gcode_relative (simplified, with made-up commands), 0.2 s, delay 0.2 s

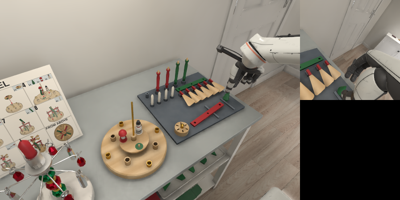R 554 -265 103, 13 5 -99, 35 -94 0, 36, tips 21 38 177, 34 95 178, 9 96 178, -14 57 93, -30 55 84. Base. Camera 188 417 644, 61 -40 -68, -55 -84 1

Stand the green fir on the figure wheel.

G91 G1 X-0.3 Y-0.1 Z-22.2
